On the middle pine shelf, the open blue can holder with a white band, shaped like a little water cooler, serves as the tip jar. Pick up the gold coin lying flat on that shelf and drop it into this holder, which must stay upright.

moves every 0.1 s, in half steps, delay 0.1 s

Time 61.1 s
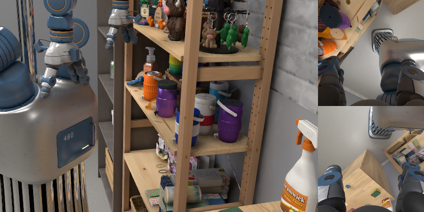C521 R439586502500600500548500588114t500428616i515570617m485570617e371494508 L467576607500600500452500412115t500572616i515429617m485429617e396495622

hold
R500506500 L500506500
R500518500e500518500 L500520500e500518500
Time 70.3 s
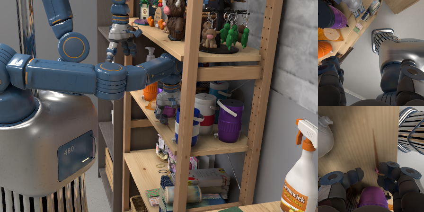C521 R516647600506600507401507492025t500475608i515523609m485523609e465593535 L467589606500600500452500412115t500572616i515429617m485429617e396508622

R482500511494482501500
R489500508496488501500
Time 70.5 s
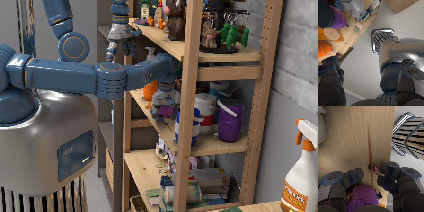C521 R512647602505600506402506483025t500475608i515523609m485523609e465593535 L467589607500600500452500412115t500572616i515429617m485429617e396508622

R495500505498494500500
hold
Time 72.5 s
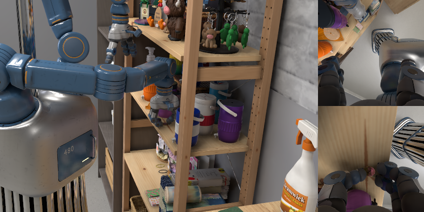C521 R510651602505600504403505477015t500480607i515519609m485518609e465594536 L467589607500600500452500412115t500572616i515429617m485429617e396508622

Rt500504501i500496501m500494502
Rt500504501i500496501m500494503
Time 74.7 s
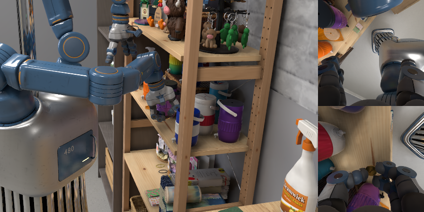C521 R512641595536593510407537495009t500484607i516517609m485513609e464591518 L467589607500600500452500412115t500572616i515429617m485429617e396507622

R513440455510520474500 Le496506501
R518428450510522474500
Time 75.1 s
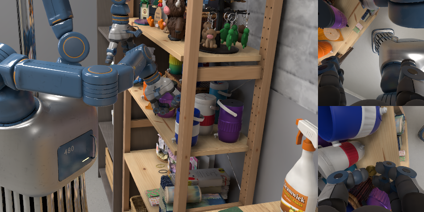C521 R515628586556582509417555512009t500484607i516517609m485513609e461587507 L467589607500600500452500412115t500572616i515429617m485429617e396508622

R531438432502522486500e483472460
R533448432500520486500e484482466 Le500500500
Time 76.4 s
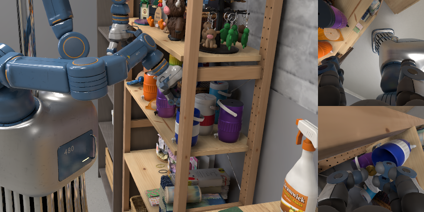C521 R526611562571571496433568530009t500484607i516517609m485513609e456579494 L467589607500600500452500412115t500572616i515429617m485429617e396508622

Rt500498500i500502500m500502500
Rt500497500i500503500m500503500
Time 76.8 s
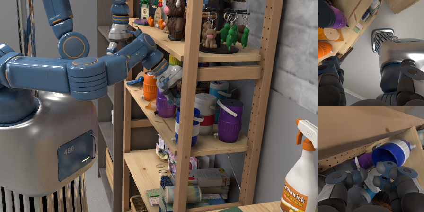C521 R526611562571571496433568530013t500481607i516519609m484515609e456579494 L467589607500600500452500412115t500572616i515429617m485429617e396508622

hold
Rt500496501
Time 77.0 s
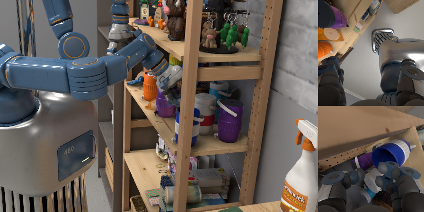C521 R526611562571571496433568530022t500477607i516523609m484521609e456579494 L467589607500600500452500412115t500572616i515429617m485429617e396508622

Rm500503501
hold
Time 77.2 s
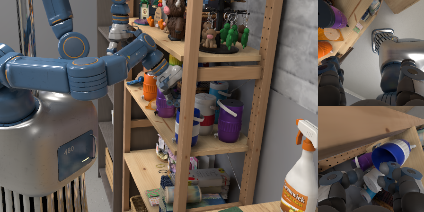C521 R526611562571571496433568530027t500475608i515524609m484524609e456579494 L467589607500600500452500412115t500572616i515429617m485429617e396508622

Rt500499500
hold
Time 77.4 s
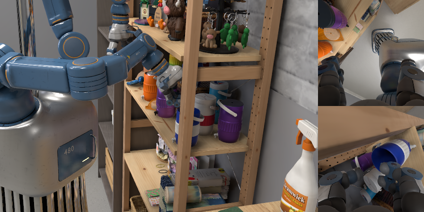C521 R526611562571571496433568530028t500474608i515525609m484525609e456579494 L467589607500600500452500412115t500572616i515429617m485429617e396508622

hold
R486498500t500501500i500499500m500499500
R470496501498502502500t500497500i500503500m500503500
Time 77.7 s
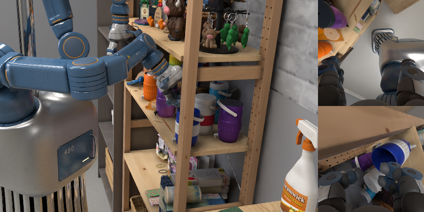C521 R526611562571571496433568530028t500474608i515525609m484525610e456579494 L467589607500600500452500412115t500572616i515429617m485429617e396508622

R446490503497502507500t500492500i500508500m500509500e495488493
R426484506495502509500t500486503i500514503m500514503e495484493
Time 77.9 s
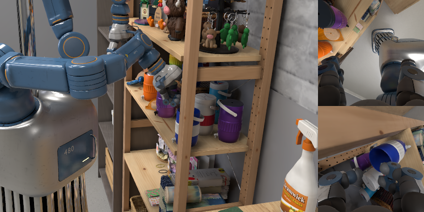C521 R522610562570572494433568530030t500473608i515526609m484525610e455578494 L467589607500600500452500412115t500572616i515429617m485429617e396508622

R410478507494502511500t500483506i500517506m500515505e495474497
R404472506492504514500t500484507i500517507m500516506e496462503
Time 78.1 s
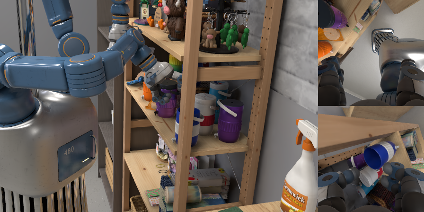C521 R513608563567574493431566529045t500465610i515533611m484533611e455577493 L467589607500600500452500412115t500572616i515429617m485429617e396508622

R408470507492504515500t500480505i500517505m500517505e493442507
R418470508492502514500t500482503i500519503m500521503e488426510
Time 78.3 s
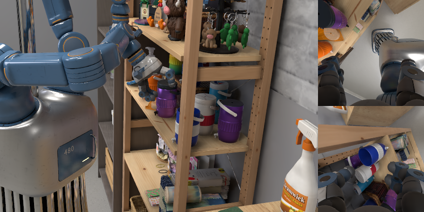C521 R502605563563577490428563528065t500455614i515543616m484542615e454573493 L467589607500600500452500412115t500572616i515429617m485429617e396508622

R440476504496502511500t500481501i500521501m500522501e483428509
R462484502497502509500t500482500i500519501m500520501e485444507
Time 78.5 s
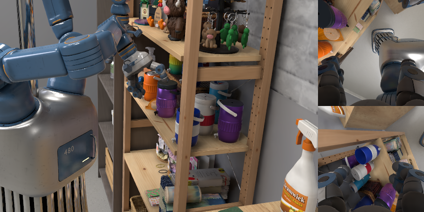C521 R494602564560579488425561527087t500444616i515554618m484554617e453565494 L467589607500600500452500412115t500572616i515429617m485429617e396508622

R482492501e491468506
Ri500507499m500507499
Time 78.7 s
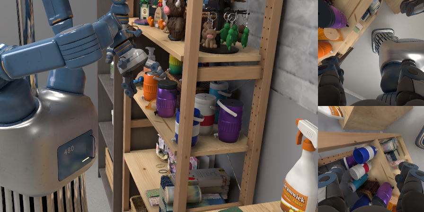C521 R491601564558580487424559527112t500433617i515567618m484567618e451559494 L467589607500600500452500412115t500572616i515429617m485429617e396508622

hold
hold
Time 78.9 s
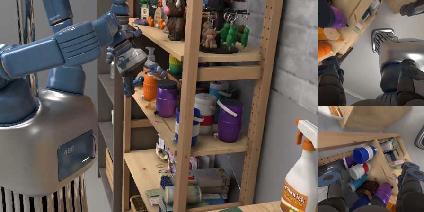C521 R491601565558581487424559527114t500429616i515570618m484570618e451557495 L467589607500600500452500412115t500572616i515429617m485429617e396508622

hold
hold
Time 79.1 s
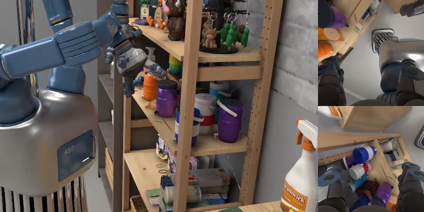C521 R491601565558581487424559527114t500428616i515571617m484570617e451557495 L467589607500600500452500412115t500572616i515429617m485429617e396508622

hold
hold
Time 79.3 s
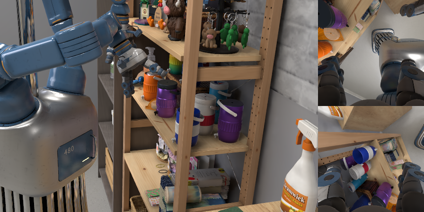C521 R491601565557581487424559527114t500428616i515571617m484571617e451557495 L467589607500600500452500412115t500572616i515429617m485429617e396508622

hold
hold
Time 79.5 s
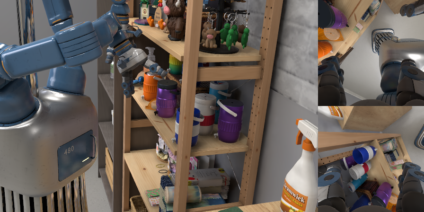C521 R491601565557581487424559527114t500428616i515571617m484571617e451558495 L467589607500600500452500412115t500572616i515429617m485429617e396508622

done
